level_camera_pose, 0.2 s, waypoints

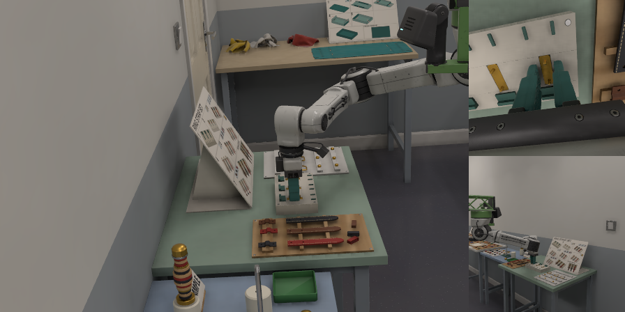R 104 769 1651, 0 100 0, -4 0 -100, 22. Base. Camera 805, -3 36 93, 100 9 0
R526692663500600500496500400022 B500500500

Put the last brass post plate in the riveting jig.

R526690662500600500496500400033
